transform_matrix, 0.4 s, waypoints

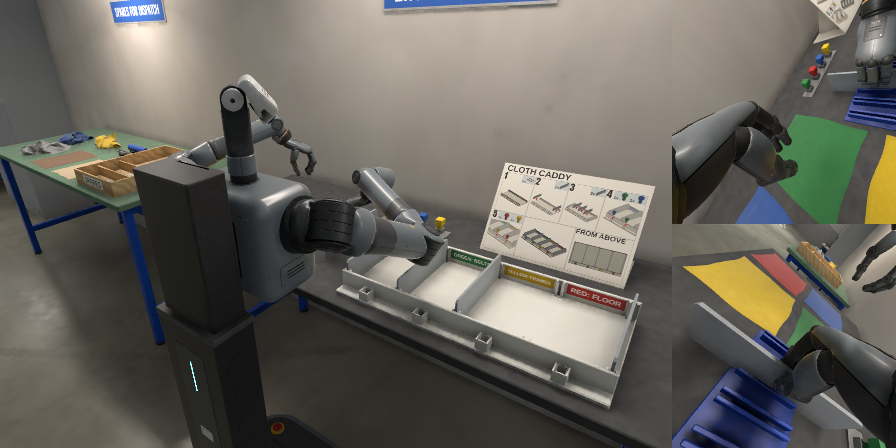R 546 67 65, 0 1 -100, 2 100 1, 0, tips 16 38 123, 24 54 125, 6 54 124, -13 53 122. L 611 339 204, 0 -1 -100, -81 58 0, 22, tips 17 -27 124, 25 -66 124, 6 -66 124, -14 -66 121. Base. Camera -557 -752 728, 70 57 -43, 61 -79 -4
right matrix: -1.000 0.016 -0.003 0.546 0.016 1.000 0.006 0.067 0.003 0.006 -1.000 0.065; gripper: 0.000; thumb: 0.016 0.038 0.123; index: 0.024 0.054 0.125; middle: 0.006 0.054 0.124; ring: -0.013 0.053 0.122
left matrix: -0.581 -0.814 0.000 0.611 -0.814 0.581 -0.008 0.339 0.007 -0.004 -1.000 0.204; gripper: 0.022; thumb: 0.017 -0.027 0.124; index: 0.025 -0.066 0.124; middle: 0.006 -0.066 0.124; ring: -0.014 -0.066 0.121
base: 0.000 0.000 0.000

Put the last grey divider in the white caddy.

right matrix: -1.000 0.019 -0.004 0.546 0.019 1.000 0.005 0.066 0.004 0.005 -1.000 0.096; thumb: 0.022 0.070 0.107; index: 0.022 0.033 0.115; middle: 0.006 0.046 0.120; ring: -0.012 0.046 0.119
left thumb: 0.017 -0.027 0.123; middle: 0.006 -0.065 0.124
